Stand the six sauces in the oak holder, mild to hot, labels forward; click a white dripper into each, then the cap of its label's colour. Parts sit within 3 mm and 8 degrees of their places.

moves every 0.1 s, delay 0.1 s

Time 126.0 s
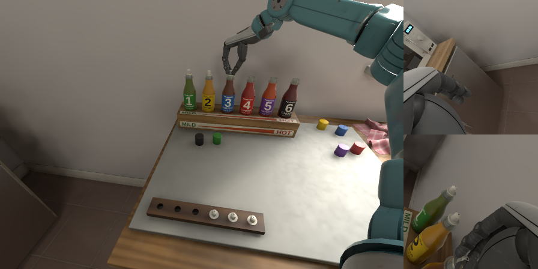C539 R524553399491599507423489563003t515536624i524554625m506555626e585520322 L379532225500600500558500419096t515512623i521394624m504394625e387535154 E464539

hold
hold
R500501499
R500503499t501508498i499497499m500496498
R500503500t500503499i500499499m500498499
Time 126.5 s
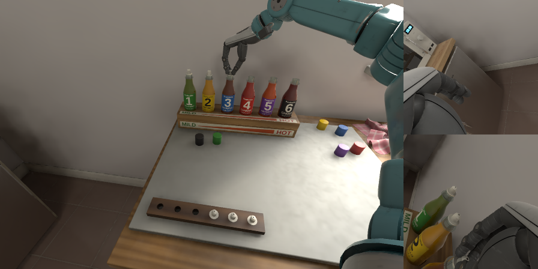C539 R524553399491599507423489563003t515536624i524554625m506555626e585520322 L379532225500600500558500419096t515512623i521394624m504394625e387535154 E464539

Rt500499500i500501500m500501500
Rt500499500i500501500m500501500
Rt500498500i500502500m500502500
Rt500498500i500503500m500503500
Rt500494500i500508500m500508500
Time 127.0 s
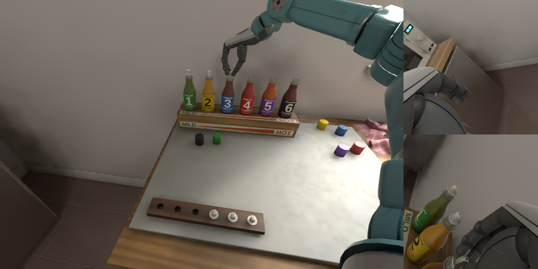C539 R524554399491599507423489563008t515534624i524556625m506557626e585520322 L379532225500600500558500419096t515512623i521394624m504394625e387535154 E464539

Rt500494500i500509500m500508499
Ri500506500m500505499
Rt500499500
R500499500t500499500i500502500m500502500
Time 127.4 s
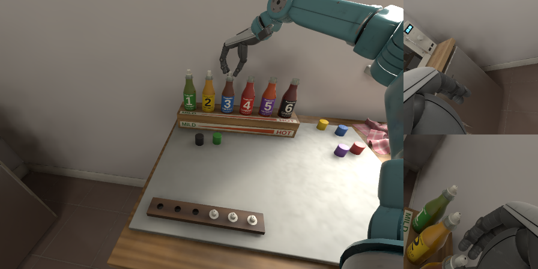C539 R524554399491599507423489563021t515528624i524564625m506564625e585520322 L379532225500600500558500419096t515512623i521394624m504394625e387535154 E464539

R500493500
R500487499
R499484495500497500500
R498485490500494500500
